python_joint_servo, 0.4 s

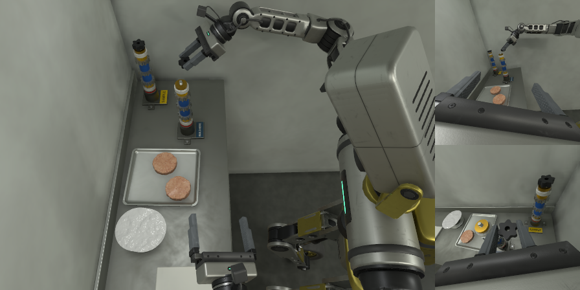R joints 97 86 -84 95 -72 50 -20, 526 -424 262, 75 34 -57, 41 -91 0, 38. L joints 19 37 -7 132 -81 57 -54, 370 68 265, 25 -97 -7, -89 -20 -42, 110. Torso joints 376. Base. Camera 344 304 930, 6 -54 -84, -99 -11 0
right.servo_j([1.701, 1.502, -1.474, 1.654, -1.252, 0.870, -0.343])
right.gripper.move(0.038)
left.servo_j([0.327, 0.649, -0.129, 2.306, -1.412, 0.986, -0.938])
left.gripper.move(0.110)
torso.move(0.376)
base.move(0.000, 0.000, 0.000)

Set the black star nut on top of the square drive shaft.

right.servo_j([1.743, 1.519, -1.412, 1.839, -1.366, 0.929, -0.118])
right.gripper.move(0.000)
left.servo_j([0.327, 0.650, -0.129, 2.308, -1.413, 0.986, -0.937])
